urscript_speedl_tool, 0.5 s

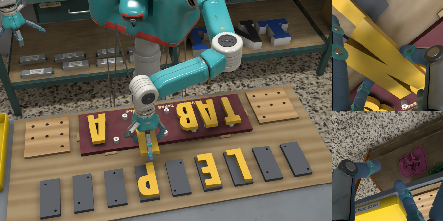R -545 934 1241, 1 100 -2, 51 -3 -86, 30, tips 0 -21 123, 96 0 108, 0 22 123, -96 0 108. L -61 1021 843, 1 100 0, -98 1 -19, 51, tips 0 31 122, 81 0 120, 0 -34 123, -79 0 121. Base. Camera 1115, 0 73 69, 100 0 0

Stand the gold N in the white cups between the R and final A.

speedl(in_tool([0.000, 0.000, 0.000, 0.00, 0.00, 0.00]), a=5) # right
rq_move(194) # right
set_thumb([0.000, 0.000, 0.000]) # right
set_index([0.000, 0.000, 0.000]) # right
set_middle([0.000, 0.000, 0.000]) # right
set_ring([0.000, 0.000, 0.000]) # right
speedl(in_tool([-0.187, 0.128, 0.006, 0.00, 0.00, 0.00]), a=5) # left
rq_move(181) # left
set_thumb([0.000, 0.000, 0.000]) # left
set_index([0.000, 0.000, 0.000]) # left
set_middle([0.000, 0.000, 0.000]) # left
set_ring([0.002, 0.000, 0.001]) # left
set_base([0.000, 0.000, 0.000])
